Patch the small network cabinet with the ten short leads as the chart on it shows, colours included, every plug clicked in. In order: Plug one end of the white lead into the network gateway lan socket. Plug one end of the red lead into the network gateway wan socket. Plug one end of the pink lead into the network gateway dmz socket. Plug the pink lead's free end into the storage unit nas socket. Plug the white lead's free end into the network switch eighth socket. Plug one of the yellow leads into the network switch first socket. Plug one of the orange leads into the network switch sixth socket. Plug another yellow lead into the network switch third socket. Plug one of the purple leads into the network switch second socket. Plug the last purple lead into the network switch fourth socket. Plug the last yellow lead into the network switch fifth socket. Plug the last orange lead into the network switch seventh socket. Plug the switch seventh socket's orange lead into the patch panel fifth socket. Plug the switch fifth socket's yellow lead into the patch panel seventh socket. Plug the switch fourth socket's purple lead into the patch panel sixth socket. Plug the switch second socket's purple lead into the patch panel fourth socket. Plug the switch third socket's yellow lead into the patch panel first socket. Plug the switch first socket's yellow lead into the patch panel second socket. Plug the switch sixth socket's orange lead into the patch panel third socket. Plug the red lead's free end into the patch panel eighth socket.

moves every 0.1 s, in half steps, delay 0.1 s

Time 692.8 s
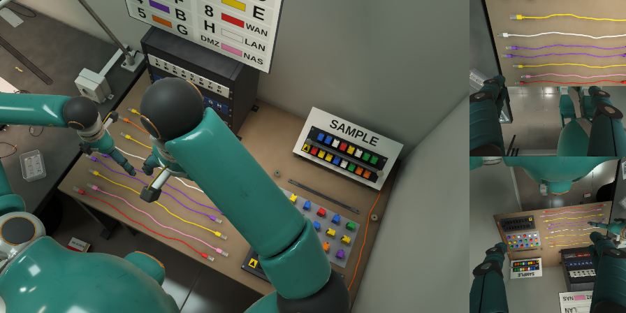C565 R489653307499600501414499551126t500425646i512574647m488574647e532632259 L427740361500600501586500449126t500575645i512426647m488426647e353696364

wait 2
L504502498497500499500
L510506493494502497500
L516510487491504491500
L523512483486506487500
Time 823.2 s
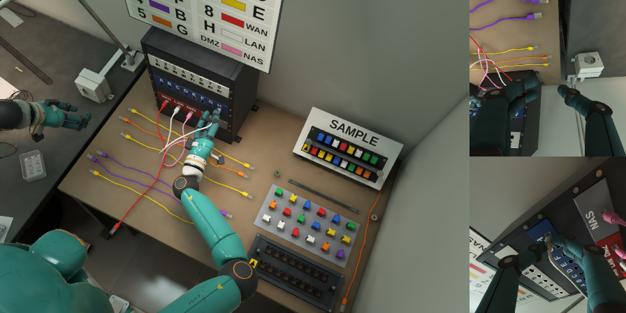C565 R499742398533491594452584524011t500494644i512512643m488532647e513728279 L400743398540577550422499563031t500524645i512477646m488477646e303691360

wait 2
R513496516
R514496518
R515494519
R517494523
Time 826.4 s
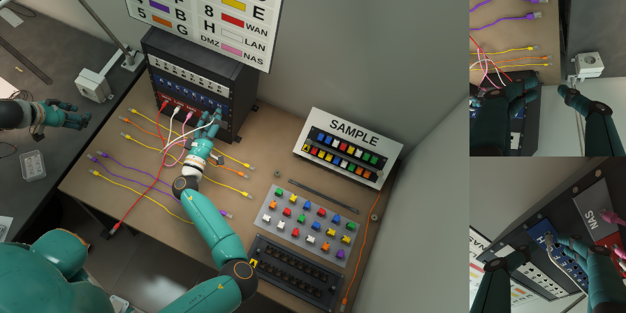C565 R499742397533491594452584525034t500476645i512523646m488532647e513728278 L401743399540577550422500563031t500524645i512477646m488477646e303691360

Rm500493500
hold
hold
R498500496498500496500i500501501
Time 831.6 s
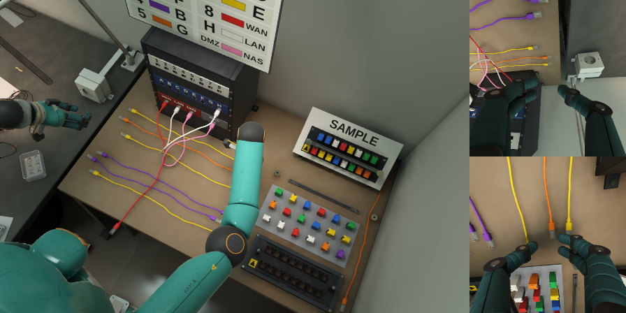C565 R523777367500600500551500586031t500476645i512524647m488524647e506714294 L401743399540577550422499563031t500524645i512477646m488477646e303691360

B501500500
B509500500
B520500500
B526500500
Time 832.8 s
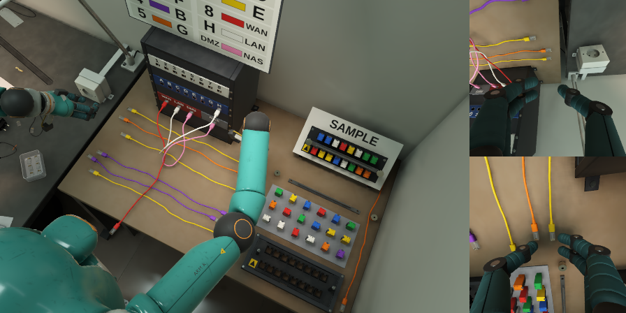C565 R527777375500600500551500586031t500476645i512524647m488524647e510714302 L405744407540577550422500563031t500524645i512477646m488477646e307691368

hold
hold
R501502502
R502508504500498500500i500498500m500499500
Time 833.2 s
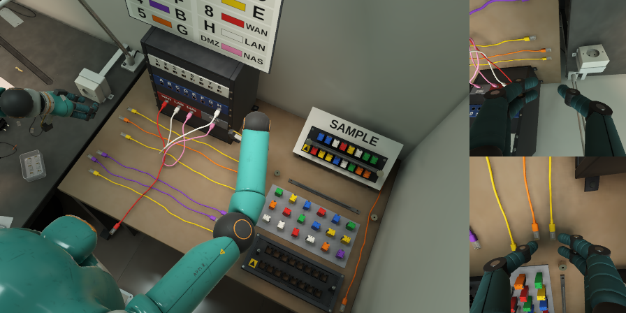C565 R527777374500600500551500586031t500476645i512524647m488524647e510714302 L405743407540577550422499563031t500524645i512477646m488477646e307691368

R503524510500494500500t500508498i500493498m500493498
R504540512500494500500t500502500i500497500m500497500
R503548510500496500500t500507498i500494498m500494498
R503544505t500518493i500485495m500486495
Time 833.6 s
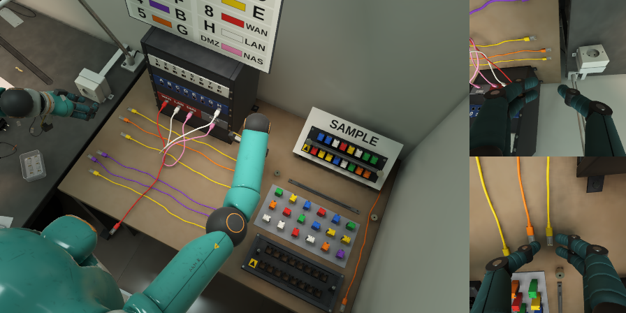C565 R527785377500600500548500588022t500480645i512519646m488519646e504715307 L405743407540577550422499563031t500524645i512477646m488477646e307691368

R501532502500498500500t500502500i500498500m500499500
R500518500t500509497i500492498m500493498
R500510500t500489504i500508503m500506503
Rt500488505
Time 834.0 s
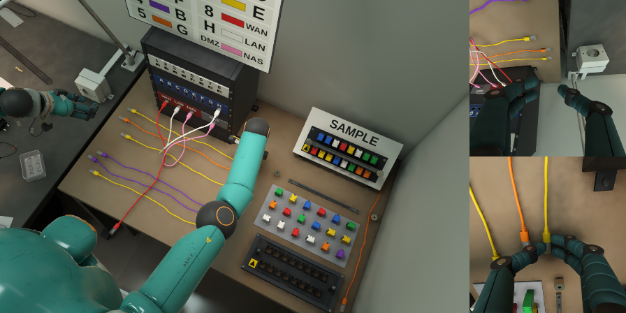C565 R528789377500600500547500588005t500490641i512512645m488513644e500715309 L405743406540577550422499563031t500524645i512477646m488477646e307691368

Rt500486506i500508503
Ri500505502
R499504498t500502501i500497501m500497501
Rt500504501
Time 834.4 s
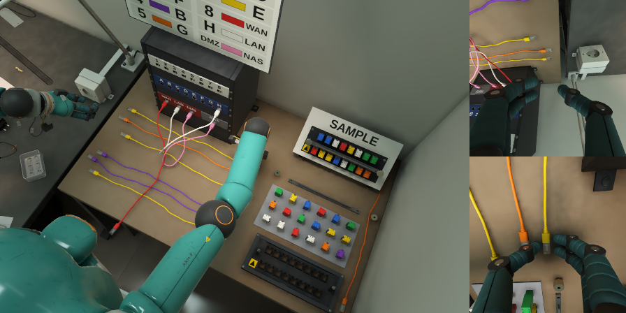C565 R528789377500600500547500588019t500481645i512517646m488517646e500715310 L405743407540577550422500563031t500524645i512477646m488477646e307691368

R499504498t500505500i500495500
Rt500506500i500495500m500495500
Rt500506500i500495500m500495500
Rt500506500i500495500m500495500
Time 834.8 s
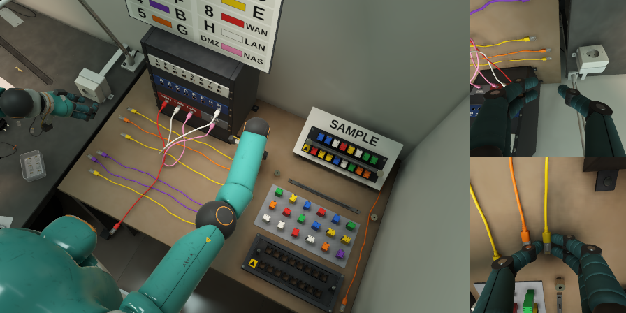C565 R527788377500600499547501588010t500485646i512513647m488512647e500715309 L405743406540577550422500563031t500524645i512477646m488477646e307691368

Rt500503499i500499500m500499500
Rt500506497i500497498m500497498
Rt500510495i500494497m500494497
Rt500512495i500492497m500492497
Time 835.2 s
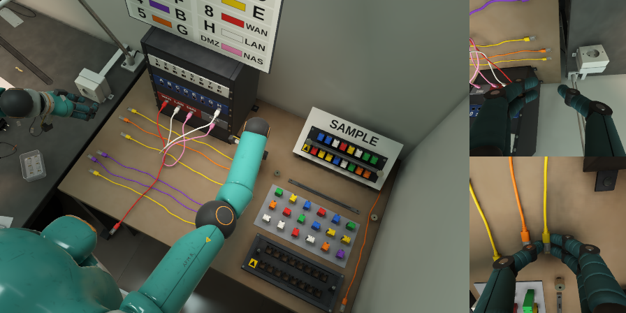C565 R528789377500600499547501588007t500486646i512511646m488511647e500715309 L405743406540577550422500563031t500524645i512477646m488477646e307691368

hold
Rm500493497
hold
R500488500
R499456498
R496432488
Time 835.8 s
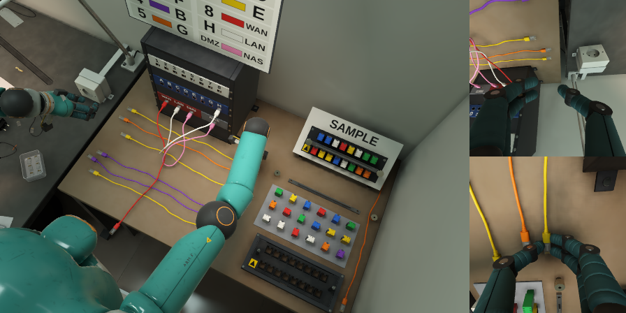C565 R527787377500600499547501588007t500487645i512511647m488511646e504715307 L405743407540577550422500563031t500524645i512477646m488477646e307691368

R486434469
R482456462
R491478478
hold
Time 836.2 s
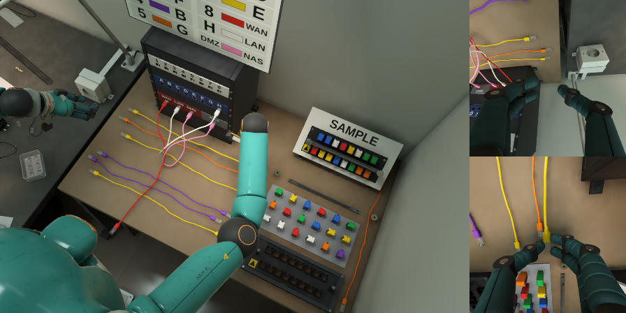C565 R525774371501600500547500588007t500487645i512511647m488511646e514715297 L405743406540577550422499563031t500524645i512477646m488477646e307691368

hold
hold
hold
hold
R498502501
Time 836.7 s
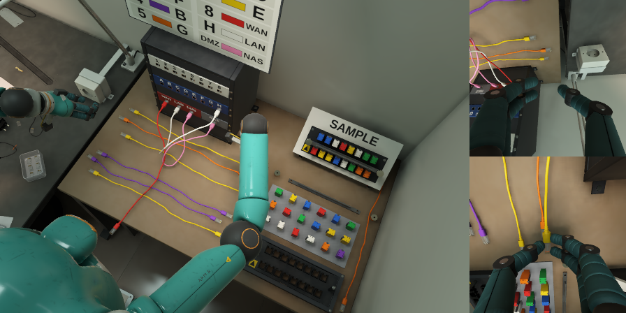C565 R525774371500600500547500588007t500487645i512511647m488511646e514715297 L405743407540577550422499563031t500524645i512477646m488477646e307691368

hold
L500500500
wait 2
B496500500
B486500500
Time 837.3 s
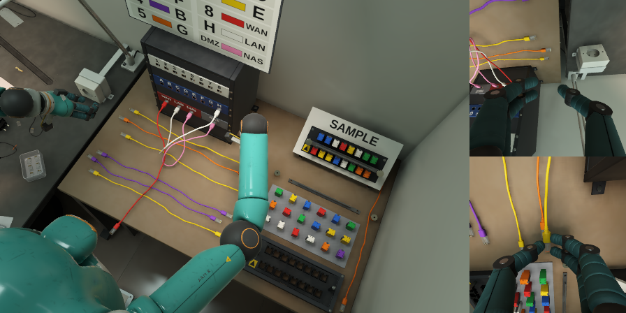C565 R525774371500600500547500588007t500487645i512511647m488511646e514715298 L405743407540577550422499563031t500524645i512477646m488477646e307691368

B476500500
B474500500
R497496495t500509496i500491496 B483500500
hold
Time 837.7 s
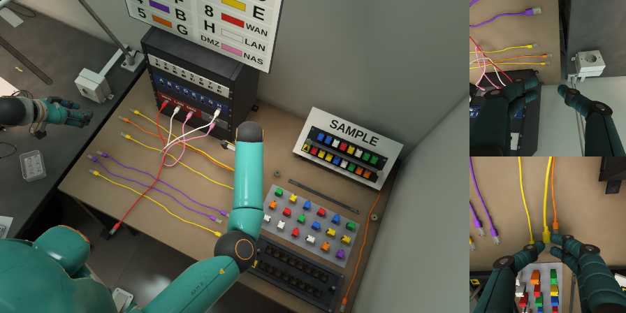C565 R521774364500600500547500588007t500487645i512511647m488511646e510715290 L401743399540577550422499563031t500524645i512477646m488477646e304691361

hold
hold
hold
hold
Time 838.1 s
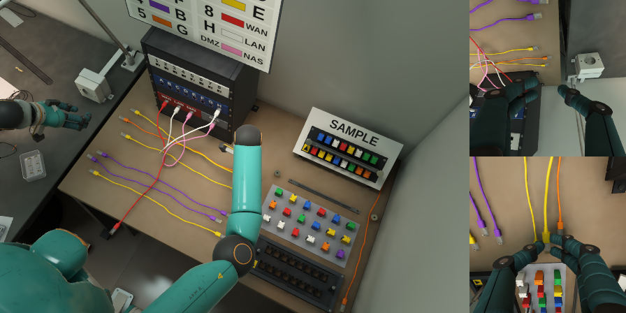C565 R520775363500600499547501588007t500486646i512511646m488510646e510716289 L401744399540577550422500563031t500524645i512477646m488477646e303691360

hold
hold
hold
hold
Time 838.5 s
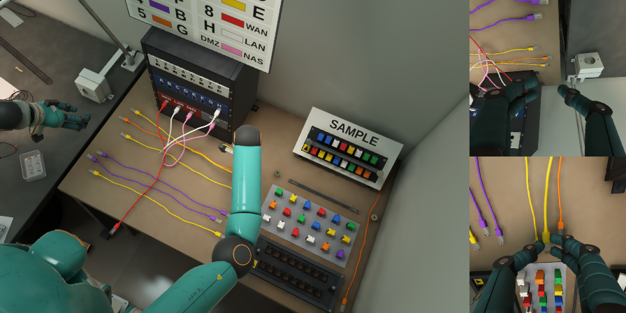C565 R520774363500600500547500588007t500486646i512511646m488510646e510716289 L400743398540577550422499563031t500524645i512477646m488477646e303691360

R470484498500486500500 L519504488511514499500t500502500i500498500m500498500
R436468500500470500500 L540510477522526500500t500506500i500494500m500494500
R414456500500460500500 L556514468531536499500m500495500
R405450500500454500500 L563516465535542497500
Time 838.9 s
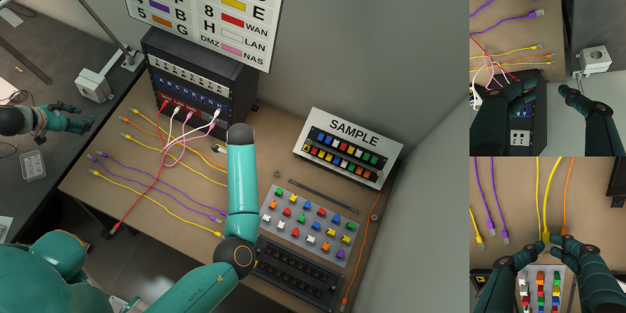C565 R513771363500600500537500593007t500486646i512511646m488510646e510716288 L405744396545572552428494570035t500526645i512475646m488475646e304693360

R401446500500452500500 L567518460538542496500
R398446499499452503500 L567518460541542496500
R398446499499452503500 L570516461543540496500
R401448500500452500500e484460529 L571516463544538493500
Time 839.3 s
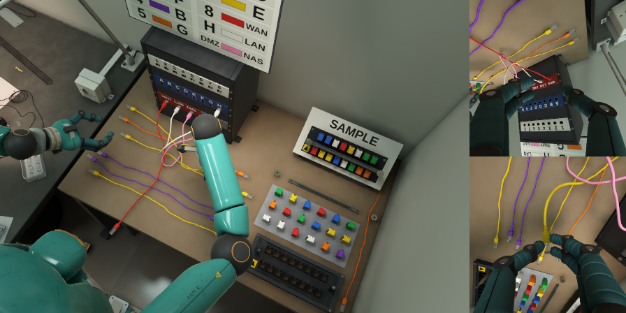C565 R489758363500600500498500600007t500486646i512511646m488510646e507713292 L421748386565554554456469584042t500530645i512471646m488471646e310707362

R414456500500458500500e484456529 L570518461544538493500
R435464500498468501500e485464524 L572518460545536492500
R462482500499482503500e491480514 L574518461546534489500
L574518461548532488500
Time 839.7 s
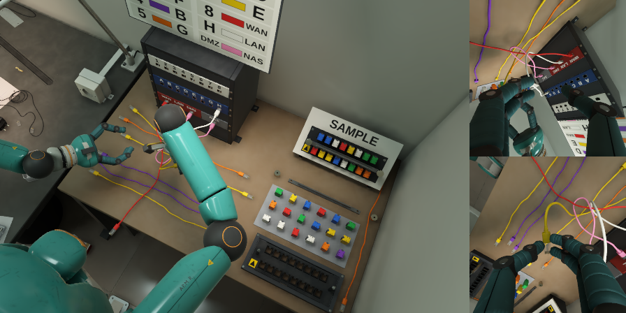C565 R473750363501600500471500596007t500486646i512511646m488510646e505706297 L435751379580535549474447580042t500530645i512471646m488471646e316718362

L576516460549532486500
L575518458546530485500
L565514464540524486500
L551510473532516488500
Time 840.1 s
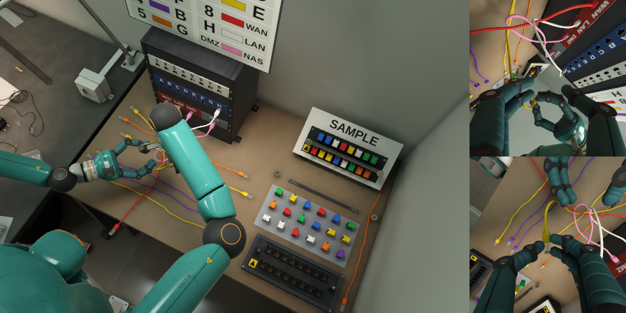C565 R472749363500600500469500595007t500486646i512511646m488510646e505705297 L452754370592511537484423562042t500530645i512471646m488471646e325735357

L528506485519508492500
hold
L500498500502502499500
hold
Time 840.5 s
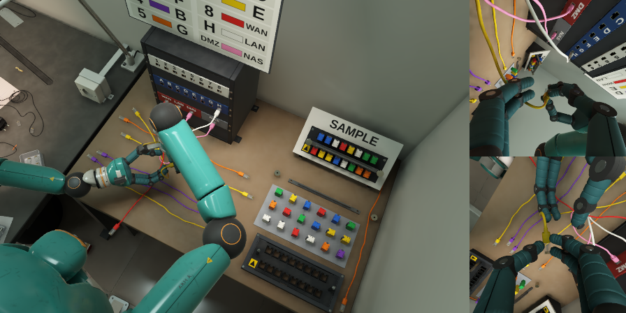C565 R472749363500600500469500595007t500486646i512511646m488510646e505705297 L459756366595500531484415550042t500530645i512471646m488472646e329744352

hold
Lm500499500
hold
hold
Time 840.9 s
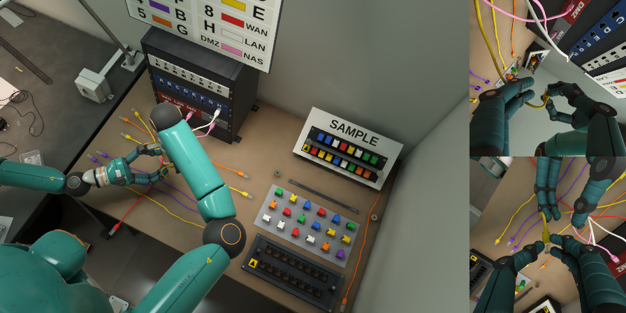C565 R472749363500600500469500595007t500486646i512511646m488510646e505705297 L459756366595500530484415550042t500530645i512471646m488472646e329744352

Lm500499501
hold
Lm500499501
hold
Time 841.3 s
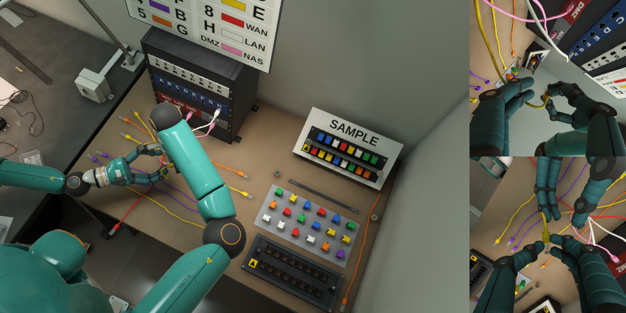C565 R472749363500600500469500595007t500486646i512511646m488510646e505705297 L459756366595500530484415550042t500530645i512471646m488471647e329744352

hold
hold
hold
hold
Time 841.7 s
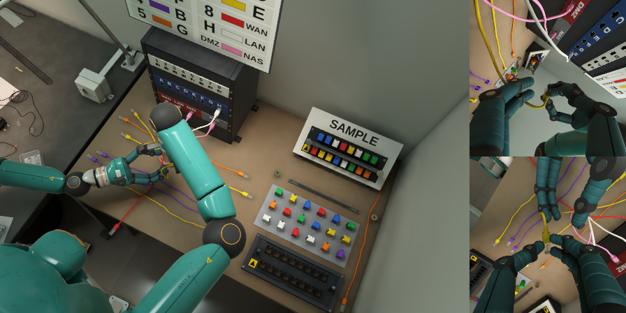C565 R472749363500600500469500595007t500486646i512511646m488510646e505705297 L459756366595500530484415550042t500530645i512471646m488471647e329744352

Lm500499499
hold
L503498496t500495500i500504500m500506499
L507490483498504501500m500505500
L515482472499508503500
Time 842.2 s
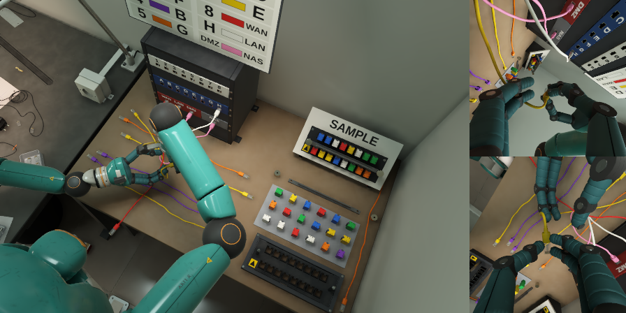C565 R472749363500600500469500595007t500486646i512511646m488510646e505705297 L459755365595500530484415550038t500528645i512472646m488473646e330743353

L520476469499508503500t500499500i500501500m500500501
L525480474499506503500t500490497i500507498m500507498
L532490488499504503500t500498500i500503500m500502500e534482521
L532496501t500490497i500507499m500508498
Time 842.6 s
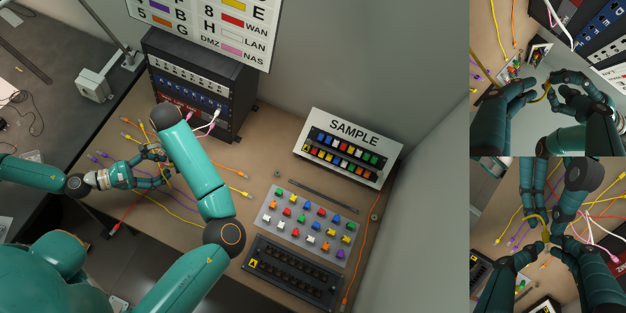C565 R472749363500600500469500595007t500486646i512510646m488511646e505705297 L464751359597502525489415552027t500521644i512477645m488478646e335739357

L518500504t500504501i500499501m500498501
L505500502t500504501m500497501
Lm500495502
Lt500502501m500496501
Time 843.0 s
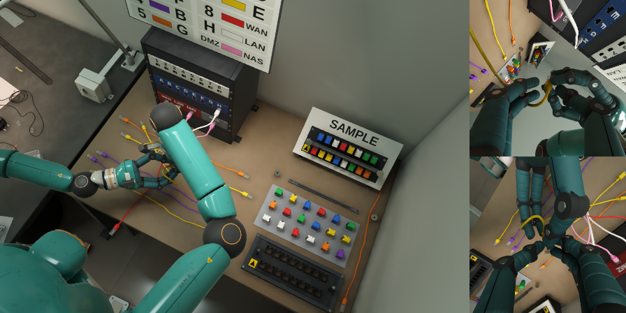C565 R472749363500600500469500595007t500486645i512510646m488511646e505705297 L467751360597503524489415552026t500522644i512478646m488479646e337738358

hold
hold
hold
hold
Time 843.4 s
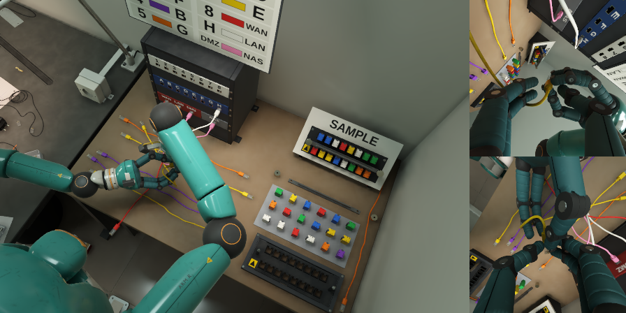C565 R472749363500600500469500595007t500486646i512510646m488511646e505705297 L467751360597503524489415552030t500524645i512477646m488476647e337738358

hold
Lm500501500
hold
hold
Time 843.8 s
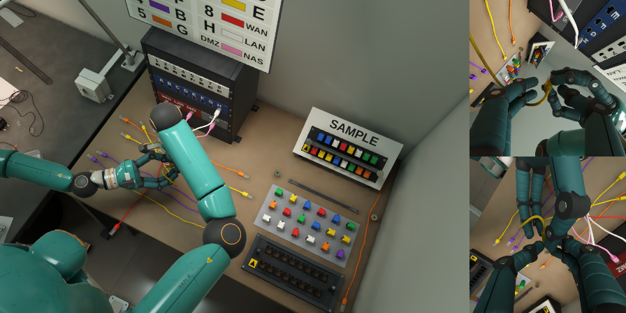C565 R472749363500600500469500595007t500486646i512510646m488511646e505705297 L467751360597503524489415552030t500524645i512477646m488476647e337738358

hold
hold
hold
hold
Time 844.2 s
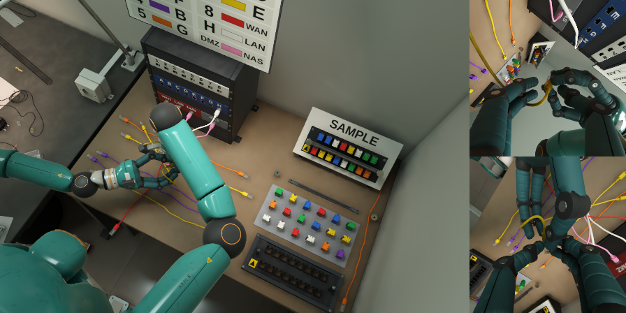C565 R472749363500600500469500595007t500486645i512510646m488511646e505705297 L467751360597503524489415552030t500524645i512477646m488477647e337738358

Lt500493501i500508501m500491500
Lt500479497i500521493
Lt500479496i500522491
Li500521490
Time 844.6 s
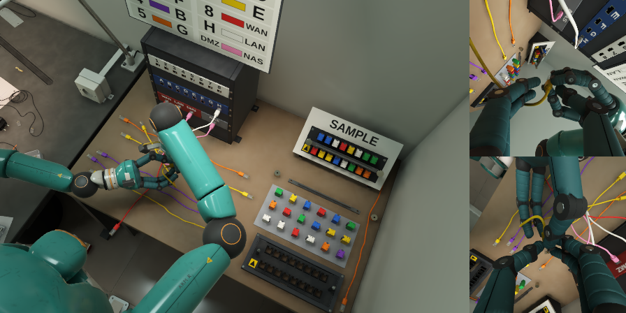C565 R472749363500600500469500595007t500486646i512510646m488511646e505705297 L467751360597503525489415552015t500512645i512489644m488470647e337738358

Lt500487495i500520488
Lt500482493
hold
hold
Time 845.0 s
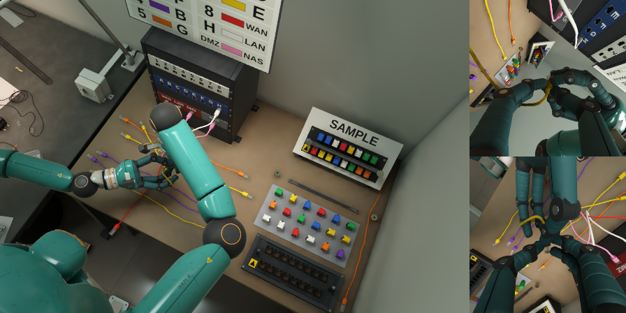C565 R472749363500600500469500595007t500486646i512510646m488511646e505705297 L467751360597503525489415552013t500510645i512491642m488469647e337738358

hold
Rt500508497i500495498m500494498 Lt500484492
Rt500503499i500498499m500498499
Rt500499500i500501500m500501500
Rt500498500i500502500m500502500
Rt500497500i500503500m500503500
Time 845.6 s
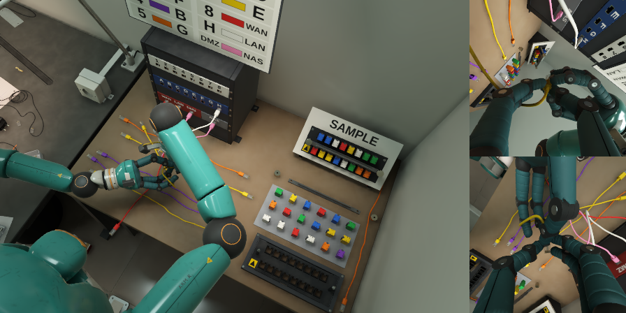C565 R472749363500600500469500595010t500484646i512511646m488512647e505705297 L467751359597503524489415552012t500508645i512490643m488468647e337738358

Rt500496500i500505500m500505500
Rt500491499i500511500m500511500
Rt500493499
hold
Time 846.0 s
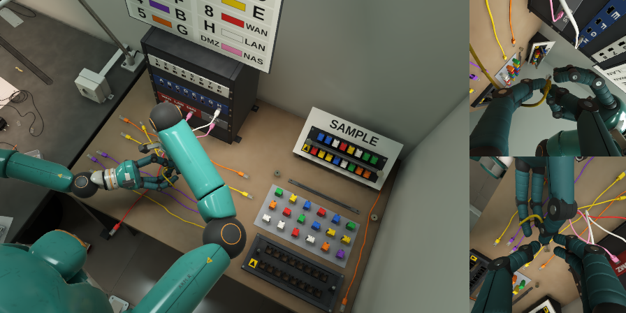C565 R472749363500600500469500595027t500477645i512520646m488520646e505705297 L467751359597503525489415552012t500508645i512490643m488468647e337738358

Rt500499500
R500494500
R502464499e505460502
R511436494499502498500e514430497
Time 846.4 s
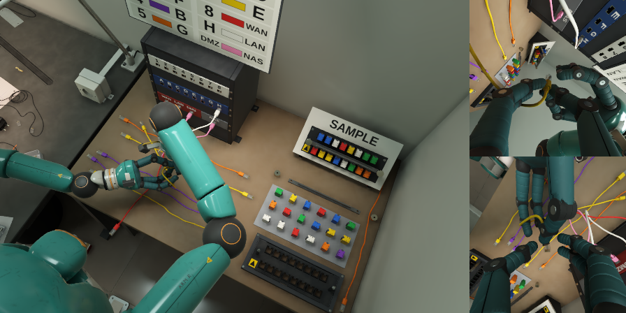C565 R472746363500600500469500595031t500475645i512523646m488523647e505702297 L467751360597503525489415552012t500508645i512490643m488468647e337738358

R541450471500516500500e539444471
R576490451498530501500e561484443 L497502504
R595524461498538501500e553510443 L482494525497492504500
R598546489500542500500e534520457 L463484554494482505500
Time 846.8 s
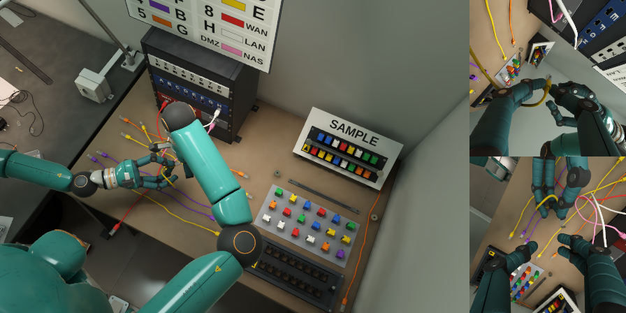C565 R486742355500600500488500599031t500476645i512523646m488523647e515696288 L466750362596504527489416552012t500508645i512490643m488468647e336737359

R594558516500544500500 L447480575493476508500
R588568530500542500500 L439480582493474508500
R589572537499542498500 L438478584491472509500
R589570537501542497500 L440478584491472509500
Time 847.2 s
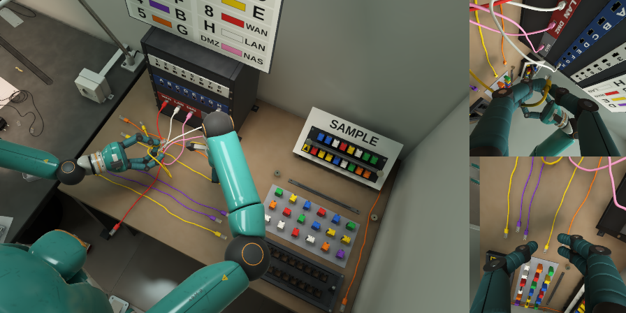C565 R504754360499600500516500599031t500476645i512523646m488523647e516700286 L455747377590511542484418554012t500508645i512490643m488468647e330729362

R584568535502540499500 L443480580494474510500
R578568532502536499500 L446482578493474508500
R555570523501530497500 L473484582491474509500
R524572512501520497500 L508490588493476508500e540462524
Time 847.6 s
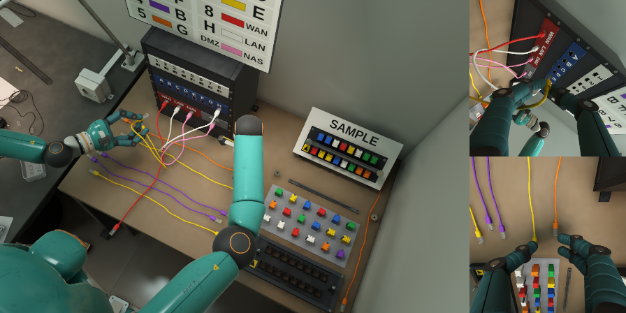C565 R522771366499600500546501589031t500476645i512523646m488523647e508707294 L443742397578520559478420556012t500508645i512490643m488468647e324716366

R507554505502510499500 L532494583495482507500e555476523
L541498569e553490515
L536498551e540496508
R498498501 L526500536e530498505
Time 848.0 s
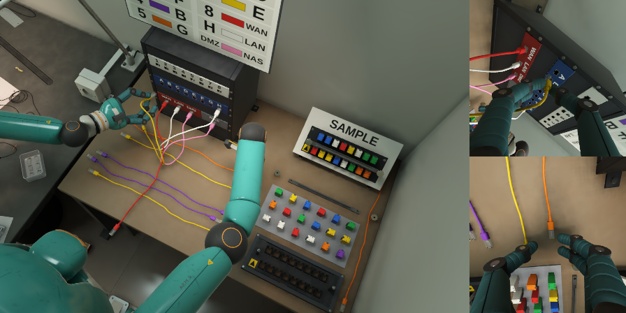C565 R524778367500600500551500586031t500476645i512523646m488523647e506710295 L449741412572524565476421556012t500508645i512490643m488468647e332713369

L513502520e517500502
L506502508e505500502
Le503500501
hold
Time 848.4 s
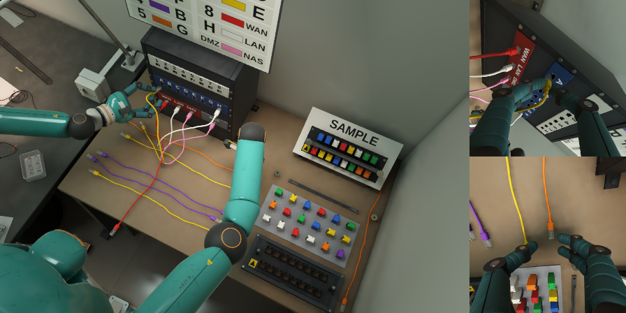C565 R523778367500600500550500586031t500476645i512523646m488523647e506710295 L452742416572524565476421556012t500508645i512490643m488468647e337713370

hold
hold
hold
R501498502
